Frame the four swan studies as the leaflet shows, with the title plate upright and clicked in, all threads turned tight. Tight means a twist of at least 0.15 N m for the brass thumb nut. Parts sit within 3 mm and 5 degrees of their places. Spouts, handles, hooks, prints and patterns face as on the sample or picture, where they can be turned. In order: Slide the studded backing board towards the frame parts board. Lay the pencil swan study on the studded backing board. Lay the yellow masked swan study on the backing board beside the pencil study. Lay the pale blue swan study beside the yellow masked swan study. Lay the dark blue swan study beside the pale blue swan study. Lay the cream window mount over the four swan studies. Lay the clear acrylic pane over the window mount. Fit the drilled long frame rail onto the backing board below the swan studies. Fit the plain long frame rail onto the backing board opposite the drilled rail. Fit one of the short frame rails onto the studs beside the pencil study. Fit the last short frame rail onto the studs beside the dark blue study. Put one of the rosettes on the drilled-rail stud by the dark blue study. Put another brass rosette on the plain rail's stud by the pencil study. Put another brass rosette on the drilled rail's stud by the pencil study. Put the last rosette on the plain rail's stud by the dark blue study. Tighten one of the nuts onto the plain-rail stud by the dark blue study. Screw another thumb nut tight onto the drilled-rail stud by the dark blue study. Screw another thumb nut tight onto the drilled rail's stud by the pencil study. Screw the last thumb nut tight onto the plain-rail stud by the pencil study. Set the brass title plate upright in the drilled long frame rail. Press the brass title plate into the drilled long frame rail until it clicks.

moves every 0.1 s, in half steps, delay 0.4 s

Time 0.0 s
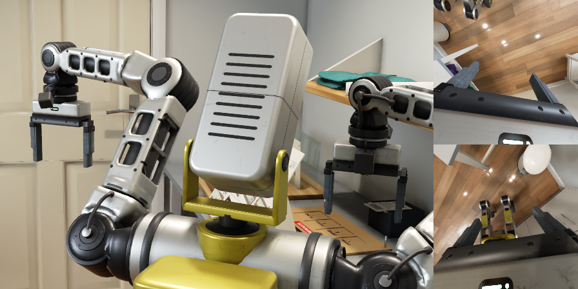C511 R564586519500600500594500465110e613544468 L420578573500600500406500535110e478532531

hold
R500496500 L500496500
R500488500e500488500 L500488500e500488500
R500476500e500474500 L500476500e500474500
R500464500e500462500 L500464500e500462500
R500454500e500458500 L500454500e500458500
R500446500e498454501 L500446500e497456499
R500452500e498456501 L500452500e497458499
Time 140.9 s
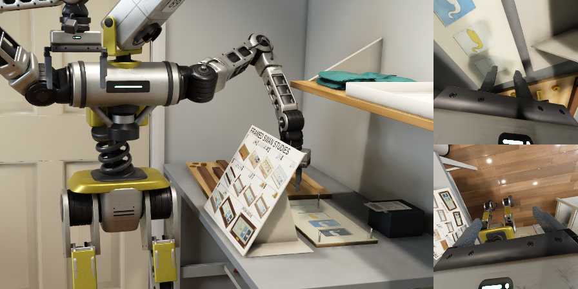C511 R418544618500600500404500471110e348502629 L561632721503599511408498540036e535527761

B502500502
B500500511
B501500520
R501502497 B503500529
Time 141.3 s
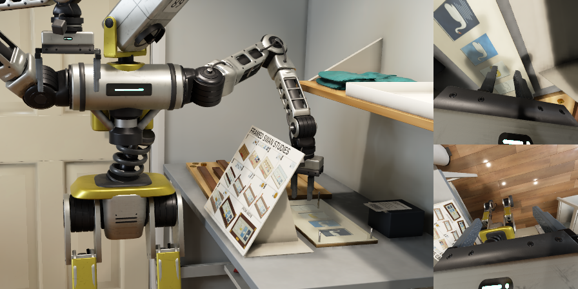C511 R417544605500600500403500476110e347502620 L566632700504599511411498546036e542527741

L500500500 B504500537
R502500499 B504500545
B505500552
L501500502 B506500559
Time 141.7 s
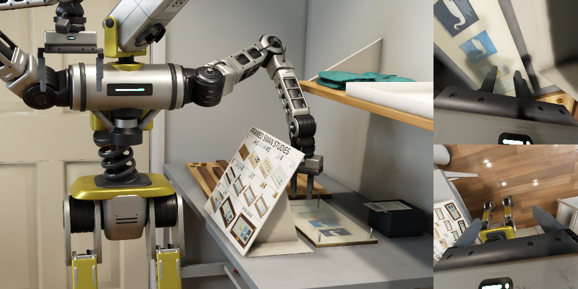C511 R420544604500600500404500474110e350502617 L566632704504599511410499543036e541527744

B506501565
B506501570
B507500575
B507500578
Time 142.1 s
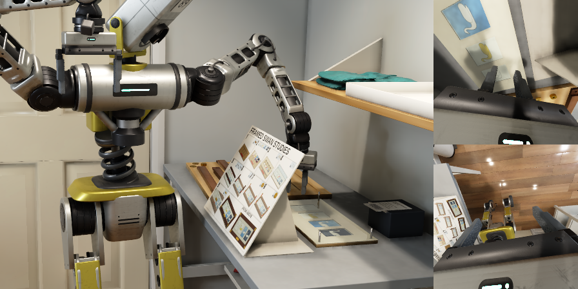C511 R431544601500600500408500461110e360502604 L563632719502599511405499531036e533527755

L498500500 B507501580
B507501581
R502500502 B507500582
B507500581
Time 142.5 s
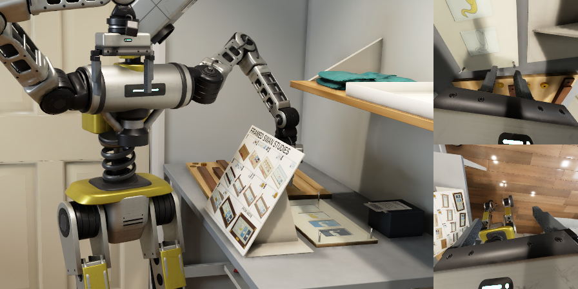C511 R451544599500600500418500443110e381502588 L555632742500599512401499510036e517527771

B507501579
B507501577
B506500573
B506500568
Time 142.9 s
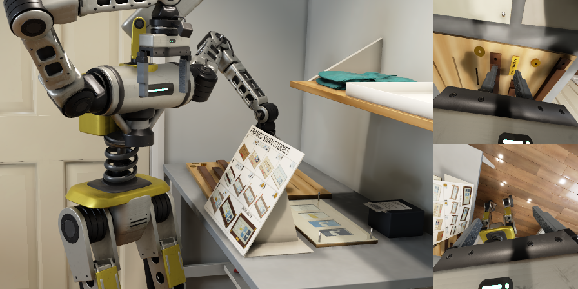C511 R473544602500600500435500424110e408502574 L539632766497599511401499486036e495526785

B506500562
B505501557
R500500500 L503500499 B504501550
B504500542
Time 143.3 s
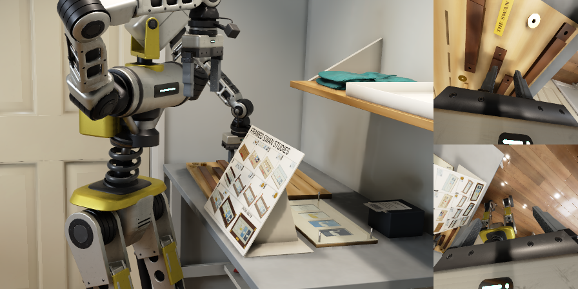C511 R493544610500600500454500411110e436501567 L519632785494599510407499463036e472526793

R498500499 B503500533
L501500498 B502500525
R498500499 B501500516
L502500501 B501500508
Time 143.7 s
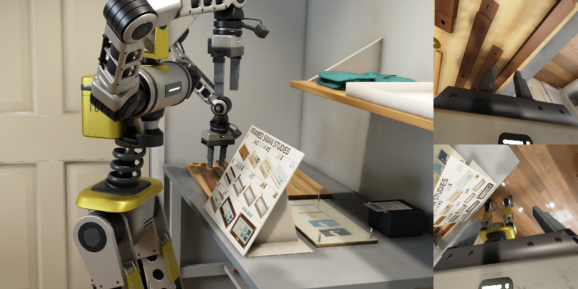C511 R507544619500600500470500405110e458502567 L501632796493599509415499447036e454527796

hold
L501500498
hold
hold
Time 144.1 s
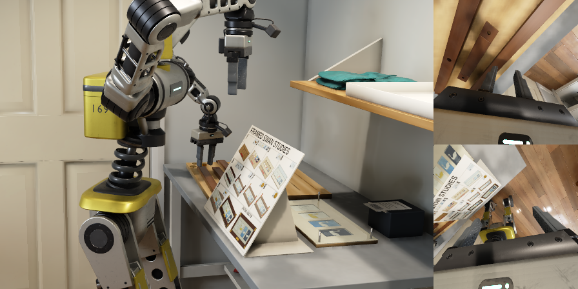C511 R512544624500600500478500402110e468502568 L493632799492599508420499441036e446527796

hold
L513496515498506499500
L529492532497512498500
L541484552495520496500
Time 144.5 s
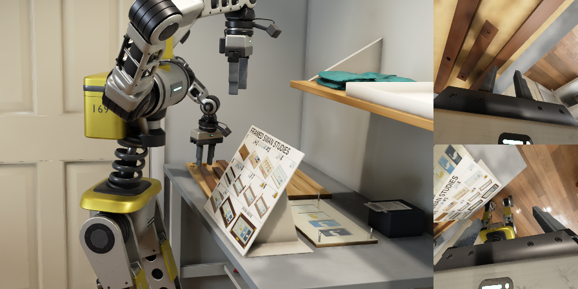C511 R512544624500600500478500402110e468502568 L493632799492599509420499440036e446527796

L550476566495526496500e511516508
L550468573494528495500e508520509
L545460577494530495500e511518508
L539452578494530495500e511516508
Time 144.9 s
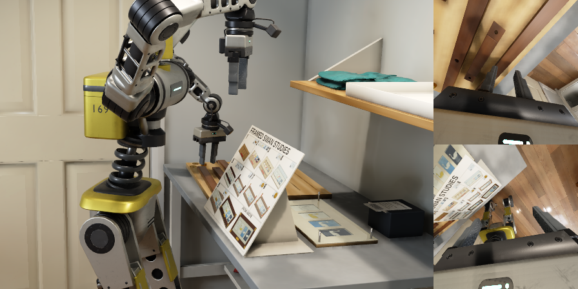C511 R512544624500600500478500402110e468502568 L497631804494600507416499445036e447527797

L536448575495526496500e516518509
L533450568497520498500
L532458557496516499500
L526472542498510499500
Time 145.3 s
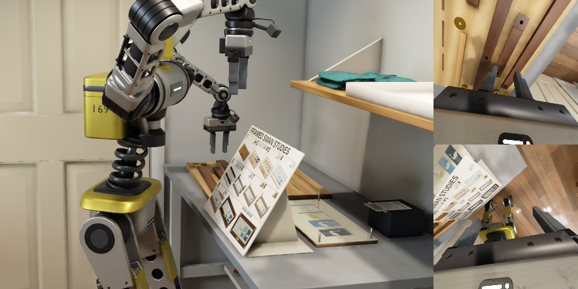C511 R512544624500600500478500402110e468502568 L507623820498600503406499465036e449530798

L518484529500506500500
L509492514
L504498505
hold
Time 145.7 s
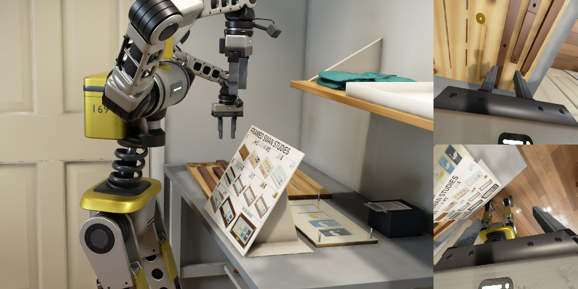C511 R512544624500600500478500402110e468502568 L514613834500600500402500478036e454534801

hold
hold
hold
hold
hold
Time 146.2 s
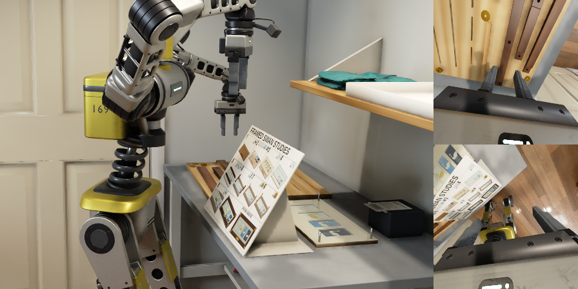C511 R512544624500600500478500402110e468502568 L516611837500600500402500480036e457535802

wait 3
L500516493
L502536484
L506558472
L507574465500502500500
L508582460e518518506
L506580462e522520507
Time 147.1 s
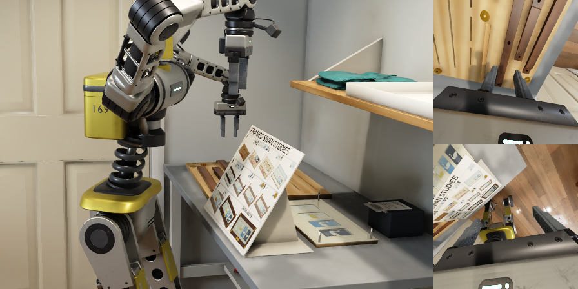C511 R512544624500600500478500402110e468502568 L516614835500600500402500480036e457535802

L505572474e528518506
L503564487e525516504
L501548496
L500532500
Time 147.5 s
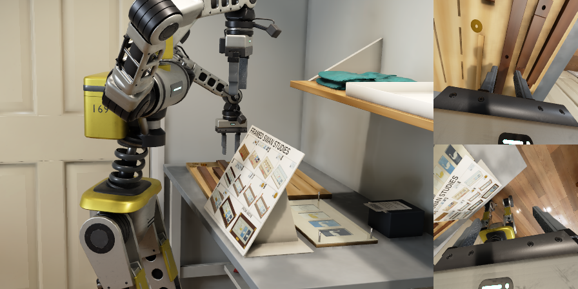C511 R512544624500600500478500402110e468502568 L518630828500600500402500480036e460538803

L499516502
L500506500
hold
L500500500500500500482
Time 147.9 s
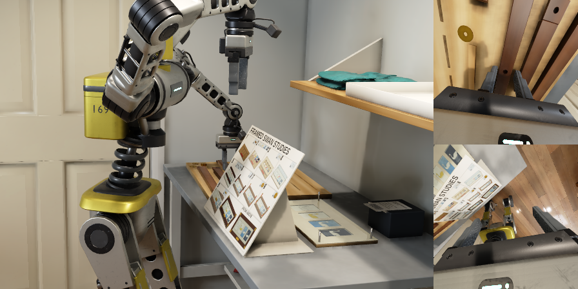C511 R512544624500600500478500402110e468502568 L518642825500600500402500480036e466541804

hold
hold
hold
hold
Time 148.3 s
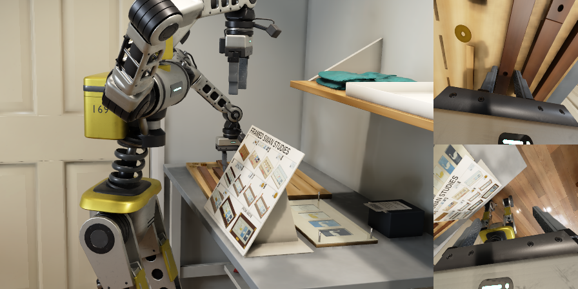C511 R512544624500600500478500402110e468502568 L518644825500600500402500480036e467542804

hold
L500478500
L501458498
L508456486496498505500
L519466469492494511500
L534482445487492517500
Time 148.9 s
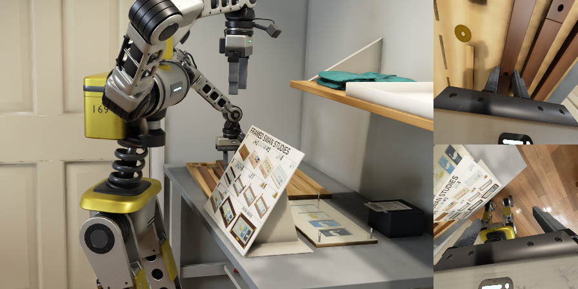C511 R512544624500600500478500402110e468502568 L518643825500600500402500480027e467542804

L543494424486492522500
L546496410486492522500
L543494404487492517500
L540492402489494514500
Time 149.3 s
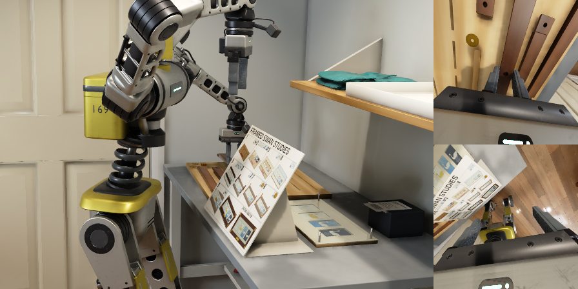C511 R512544624500600500478500402110e468502568 L521635821495600496403494478027e466540804

L535490401492496511500
L534490400493498510500
L534490400494498508500
L532488401495498506500
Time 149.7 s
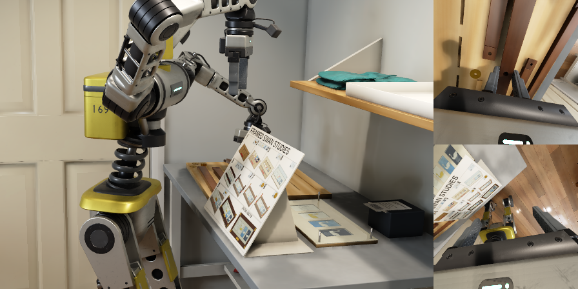C511 R512544624500600500478500402110e468502568 L530634801480597485406477473027e477544804

L531488400496500505500
L529490399496500502500
L528490401497500500500
L527490402
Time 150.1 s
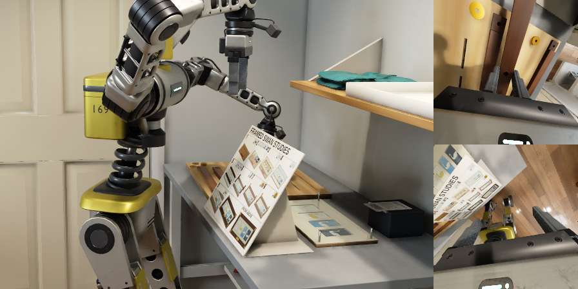C511 R512544624500600500478500402110e468502568 L538632779474595480409469473027e487549803

L526492399500502500500e559514475
L525492398501504498500
L526492399502502494500
L524496400502502494500
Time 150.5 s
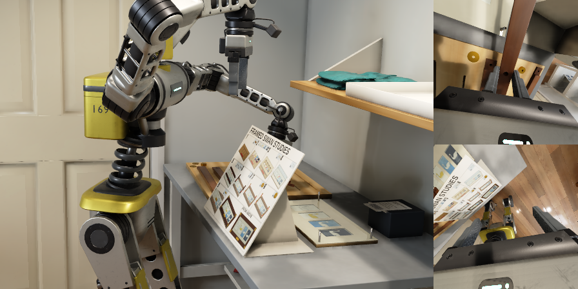C511 R512544624500600500478500402110e468502568 L544630758472594479409467473027e496553800

L525496401503504492500
L525500401504504491500
L525504401507504488500
L527508402509504484500
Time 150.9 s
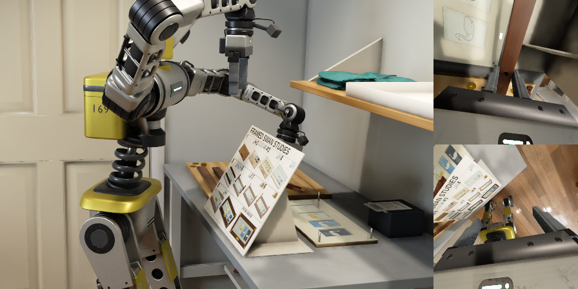C511 R512544624500600500478500402110e468502568 L549628736474595481408470474027e509557793

L526514407512504481500
L525522421514504478500
L522526439515504477500
L515522461512502481500
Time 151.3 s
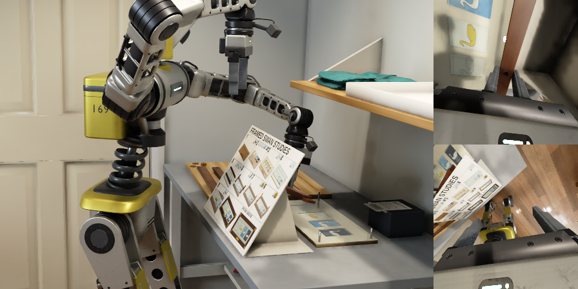C511 R512544624500600500478500402110e468502568 L555629714481597486405478476027e523561782

L509516479507500488500
L505508494502500494500
L501502498
hold
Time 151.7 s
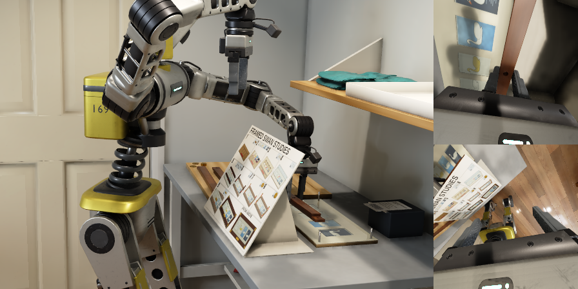C511 R512544624500600500478500402110e468502568 L560633698496600497403496477027e534565767

hold
hold
hold
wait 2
L500508500
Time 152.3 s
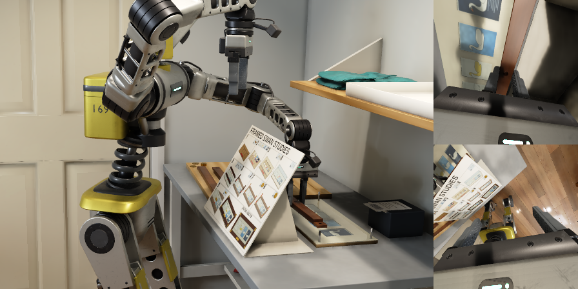C511 R512544624500600500478500402110e468502568 L561635697500600499403500477027e536566763

L502518501503500500500
L500520500
L500518500500500500500
L498524499
L498528499
L498526499e501504496
L498518499
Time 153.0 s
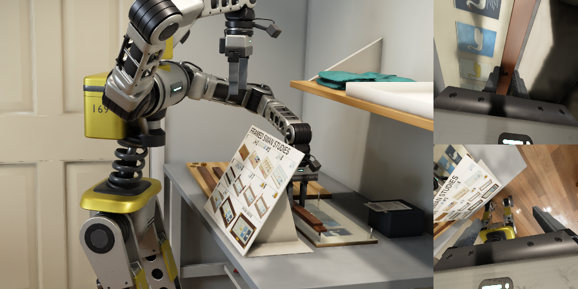C511 R512544624500600500478500402110e468502568 L561638697500600500403500478027e536567763

L497510500
hold
L497500500
hold
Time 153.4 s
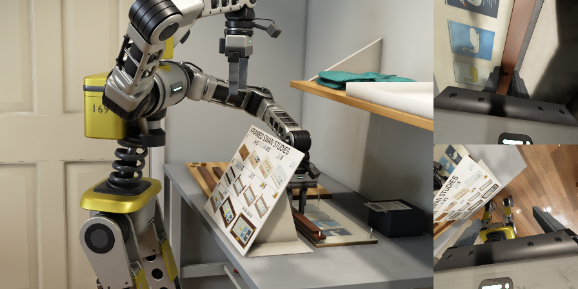C511 R512544624500600500478500402110e468502568 L561644697500600500403500478027e536569762

hold
L497500500500500500511
hold
hold
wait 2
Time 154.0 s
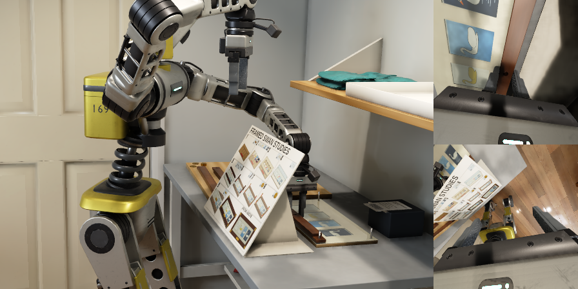C511 R512544624500600500478500402110e468502568 L561645697500600500403500477027e536569761

hold
L500488503
L502468507
L504458528
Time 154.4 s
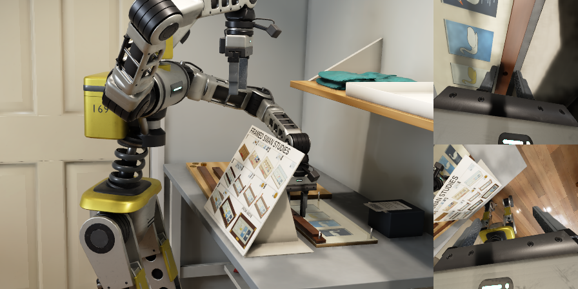C511 R512544624500600500478500402110e468502568 L560645697501600500403501478038e536569762

L505462559
L502472587
L497476603499502502500
L489482607499502502503
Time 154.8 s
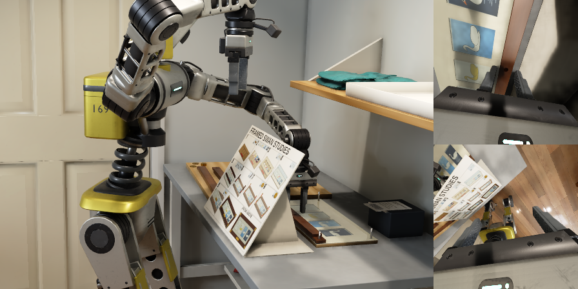C511 R512544624500600500478500402110e468502568 L561640698500600500403500478038e536568763

L477488606
L467494603
L458498601
L449504597
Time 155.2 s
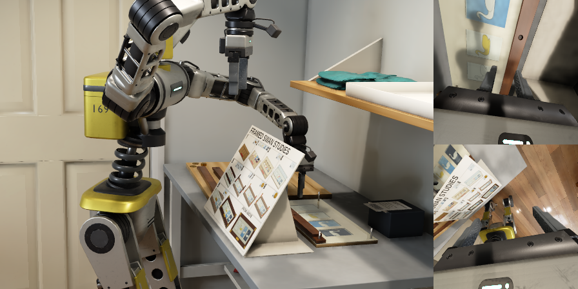C511 R512544624500600500478500402110e468502568 L560634718500600499402500478039e528562777

L441508593503502500500
L435510589
L430510585500502500500
L427510580
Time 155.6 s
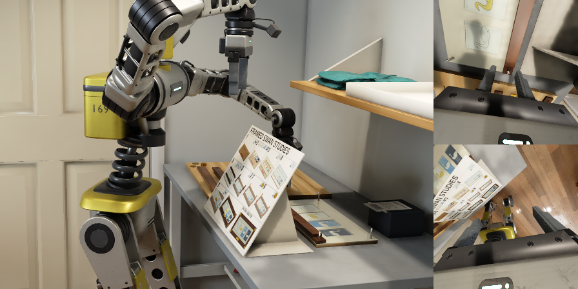C511 R512544624500600500478500402110e468502568 L552633740500600499402500478041e511557792

L423510577
L420508575e404464510
L419504574502502501500e402464503
L420498572e406460494
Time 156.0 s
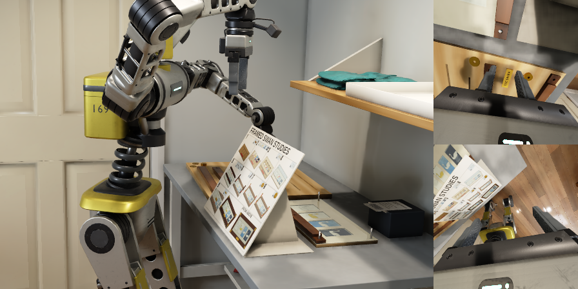C511 R512544624500600500478500402110e468502568 L538635759501600499402500480041e491551802

L417492572500502500500e407456484
L420482572e407452477
L426470574502502501500e412454470
L435456576502502501500e420456464
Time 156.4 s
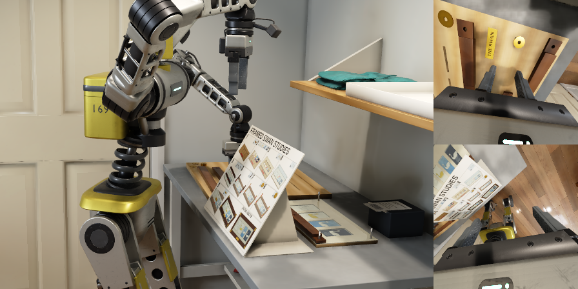C511 R512544624500600500478500402110e468502568 L521636775501600500402501481041e470543804

L444442573e426460459
L459432567500502500500e439468461
L475428559502504501500e456476469
L486436547
